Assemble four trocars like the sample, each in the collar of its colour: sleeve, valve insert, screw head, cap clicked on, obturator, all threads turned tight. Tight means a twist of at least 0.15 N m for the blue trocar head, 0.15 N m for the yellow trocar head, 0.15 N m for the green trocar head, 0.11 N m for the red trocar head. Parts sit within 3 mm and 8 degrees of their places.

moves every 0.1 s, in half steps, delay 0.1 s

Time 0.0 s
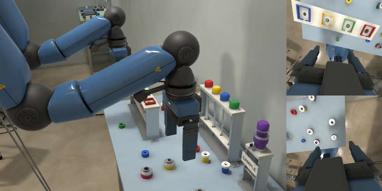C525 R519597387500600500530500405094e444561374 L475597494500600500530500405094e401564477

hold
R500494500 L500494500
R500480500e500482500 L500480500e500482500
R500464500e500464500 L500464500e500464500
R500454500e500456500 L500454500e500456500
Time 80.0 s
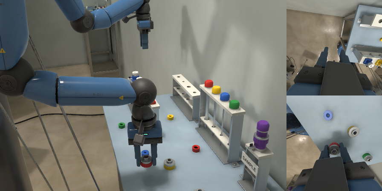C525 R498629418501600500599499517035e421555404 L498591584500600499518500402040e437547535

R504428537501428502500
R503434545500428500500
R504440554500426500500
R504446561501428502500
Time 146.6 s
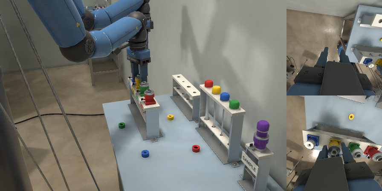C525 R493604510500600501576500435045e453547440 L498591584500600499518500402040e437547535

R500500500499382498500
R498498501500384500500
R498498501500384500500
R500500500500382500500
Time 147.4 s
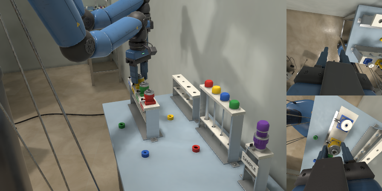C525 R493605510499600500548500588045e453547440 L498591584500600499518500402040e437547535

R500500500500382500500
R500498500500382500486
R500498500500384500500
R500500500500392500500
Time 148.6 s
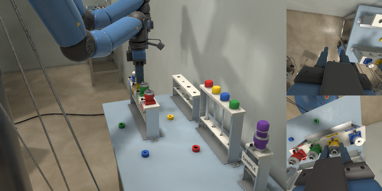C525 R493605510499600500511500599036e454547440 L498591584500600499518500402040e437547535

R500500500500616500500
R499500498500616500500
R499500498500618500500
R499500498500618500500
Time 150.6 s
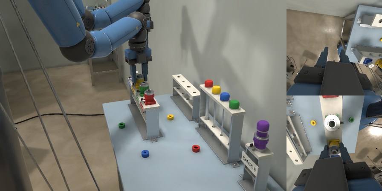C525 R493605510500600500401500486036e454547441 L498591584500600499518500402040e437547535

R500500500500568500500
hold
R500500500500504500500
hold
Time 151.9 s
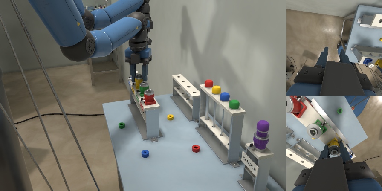C525 R493605510500600499404500528036e454547441 L498591584500600499518500402040e437547535

R500500500500490500500
R500500500500448500500
R500500500500406500500
R500500500500386500500
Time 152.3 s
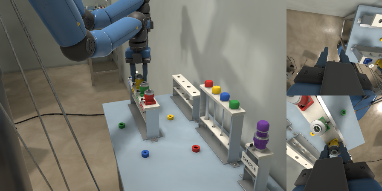C525 R493605510500600499400500491036e454547441 L498591584500600499518500402040e437547535

R500500500500382500500
R500500500500382500500
R499500498500384500500
R499500498500384500500
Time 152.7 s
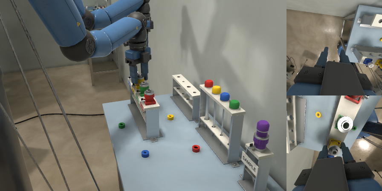C525 R493605510500600499445500417045e453547440 L498591584500600499518500402040e437547535

R500500500500382500500
R500500500500382500500
R500500500500384500500
R500498500500384500500
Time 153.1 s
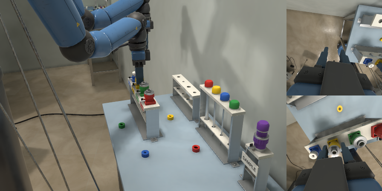C525 R493605510501600500530500405045e453547440 L498591584500600499518500402040e437547535

R500498500500382500500
R500500500500382500500
R500500500500384500500
R500498500500384500500
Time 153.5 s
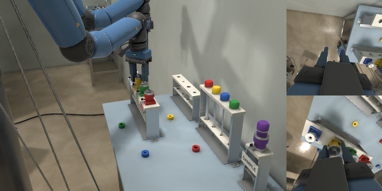C525 R493605510500600501593500463045e453547440 L498591584500600499518500402040e437547535

R500498500499382498500
R500500500499382498500
R499500498500382500500
R499500498500382500500
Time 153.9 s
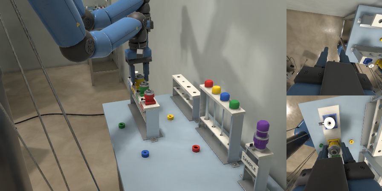C525 R493605510500600501587500550045e453547440 L498591584500600499518500402040e437547535

R500500500500382500500
R500500500500384500500
R500498500500384500500
R499500498500382500500
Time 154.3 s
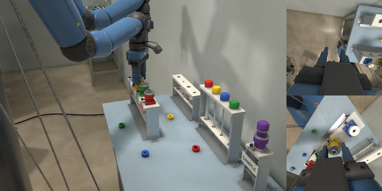C525 R493605510499600500516500599045e454547440 L498591584500600499518500402040e437547535

R500500500500382500487
R500500500500382500500
R500498500500392500500
R499500498502434499500
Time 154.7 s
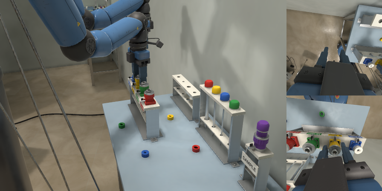C525 R493605510499600500435500576036e454547441 L498591584500600499518500402040e437547535

R499500498500484500500
R499500498500546500500
R500500500500594500494
R500500500500614500500
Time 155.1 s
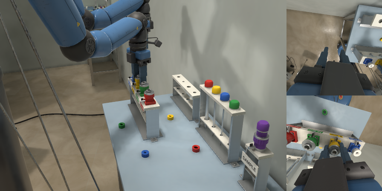C525 R493605510499600500457500590036e454547440 L498591584500600499518500402040e437547535

R500500500500616500500
R500500500500618500500
R500500500500618500500
R500500500500616500500
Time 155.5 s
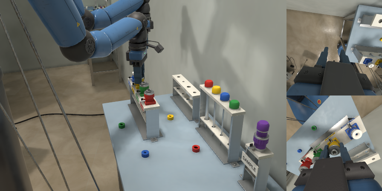C525 R493605510499600501543500590036e453547440 L498591584500600499518500402040e437547535

R500500500500616500500
R500500500500618500500
R500500500500618500500
R500500500500618500500
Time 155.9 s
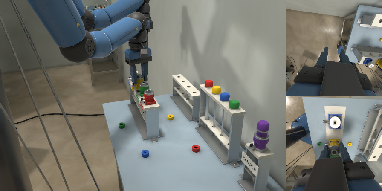C525 R493605510500600501597500523036e453547440 L498591584500600499518500402040e437547535

R502500499500618500500
R502500499500616500500
R502500499498616501500
R500500500498618501500
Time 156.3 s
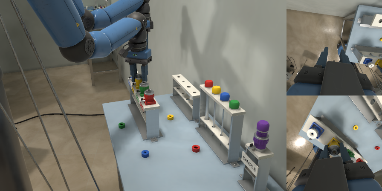C525 R493605510500600501579500439036e453547440 L498591584500600499518500402040e437547535

R500500500500618500500
R499500498500618500500
R499500498500618500500
R499500498500616500500
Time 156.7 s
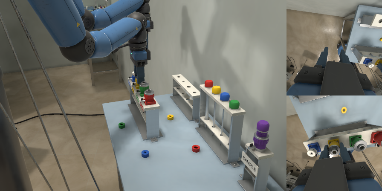C525 R493605510500600500502500400036e453547440 L498591584500600499518500402040e437547535

R499500498500616500500
R499500498498618501500
R499500498498618501500
R499500498500618500500
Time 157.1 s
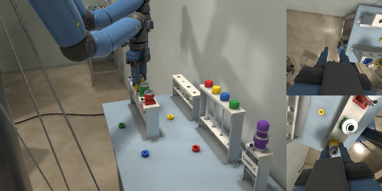C525 R493605510500600499423500436036e453547441 L498591584500600499518500402040e437547535

R499500498500618500500
R499500498500618500500
R499500498500608500500
R499500498500566500500
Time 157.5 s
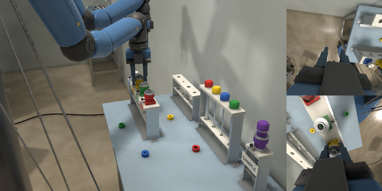C525 R493605510500600500401500517036e453547441 L498591584500600499518500402040e437547535

R499500498500524500500
hold
hold
R500500500500502500510
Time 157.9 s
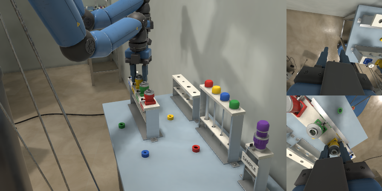C525 R493605510500600500404500527036e453547440 L498591584500600499518500402040e437547535

R500500500500502500509
hold
R500500500500490500500
R500498500500450500500
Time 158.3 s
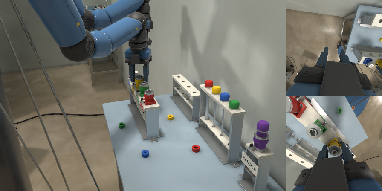C525 R493606510500600500403500525045e453547440 L498591584500600499518500402040e437547535

R500498500500408500500
R500500500500390500500
R500500500500386500500
R500498500500386500500
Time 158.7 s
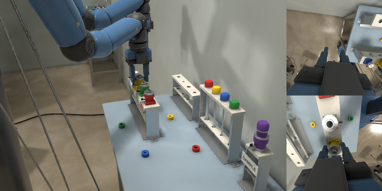C525 R493606510500600500413500451045e453547440 L498591584500600499518500402040e437547535

R500498500500386500500
R500500500500386500500
R499500498500386500500
R499500498500386500500
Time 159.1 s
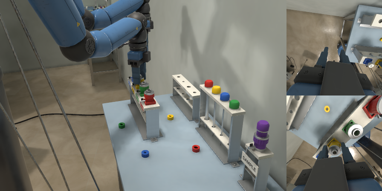C525 R493605510500600500482500402045e453547440 L498591584500600499518500402040e437547535

R500500500500386500487
R500500500500386500500
R500498500500394500500
R500498500500434500500
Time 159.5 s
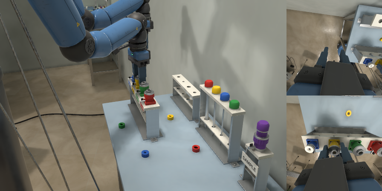C525 R493605510500600500561500421036e453547440 L498591584500600499518500402040e437547535

R500500500499484498500
R502500499499544498500
R499500498500592500494
R499500498500612500500
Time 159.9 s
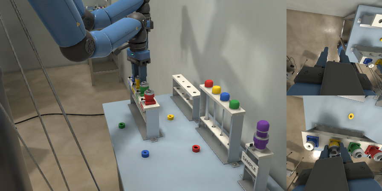C525 R493605510501600500539500408036e453547440 L498591584500600499518500402040e437547535

R499500498500614500500
R499500498500614500500
R499500498500614500500
R499500498500614500500
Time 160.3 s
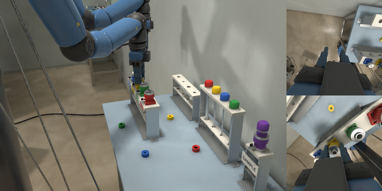C525 R493606510500600500456500410036e453547440 L498591584500600499518500402040e437547535

R499500498500614500500
R500500500500614500500
R500500500500616500500
R500500500500616500500
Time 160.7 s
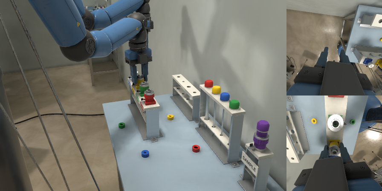C525 R493606510500600499403500476036e454547441 L498591584500600499518500402040e437547535

R500500500500606500500
R500500500500566500500
hold
hold
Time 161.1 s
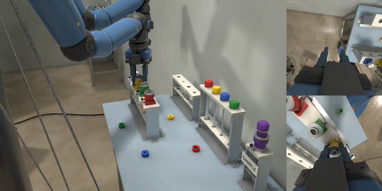C525 R493606510500600500403500525036e454547441 L498591584500600499518500402040e437547535

R500498500500504500500
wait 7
R500496500500502500515
hold
hold
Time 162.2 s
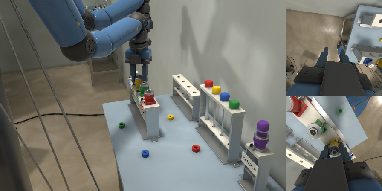C525 R493605510500600500403500526043e454547441 L498591584500600499518500402040e437547535

hold
hold
hold
R499490498
R499470498
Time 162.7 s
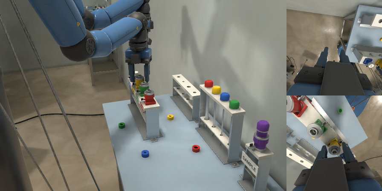C525 R493605510499600500404500527051e454547441 L498591584500600499518500402040e437547535

R500446496500490500500
R502424487500474500500
R505424469500464500500
R508442446500460500500
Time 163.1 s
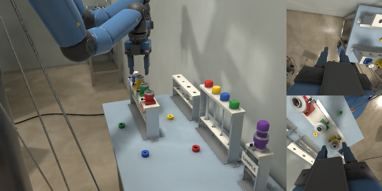C525 R493592508500600500401500514051e454547439 L498591584500600499518499402040e437547535

R510470424501458497500
R514498407504460495500
R515518397502462496500
R513526394497462502500
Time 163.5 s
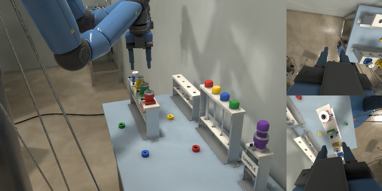C525 R496587490502600503401502484051e449552425 L498591584500600499518499402040e437547535

R513528394493464504500
R514528396494466501500
R514530396497466499500
R514530396500464500500
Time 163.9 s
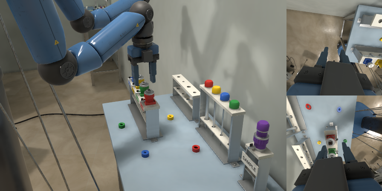C525 R499593467500600500409500457051e442555413 L498591584500600499518499402040e437547535

R514528396500464500500
R514528396499464498500
R514528396497464499500
R517528396497464499500
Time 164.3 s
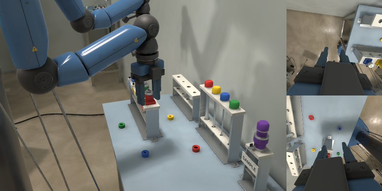C525 R502600444500600501424500435051e433556406 L498591584500600499518500402040e437547535

R517528396499466498500
R514528396499466498500
R516528395497464499500
R516530395498464501500
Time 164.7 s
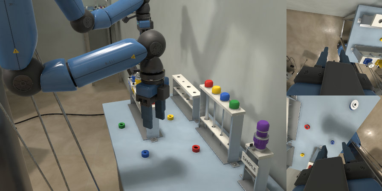C525 R506606421500600501444501417051e428555405 L498591584500600499518499402040e437547535

R516532395498464501500
R517534396497464499500
R515544405497462499500
R513562417499458498500
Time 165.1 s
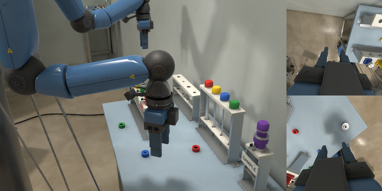C525 R509613398500600500469500405051e430556407 L498591584500600499518500402040e437547535

R510574436499460498500
R509578460497464499500
R505568481497472499500
R503546493497482499500
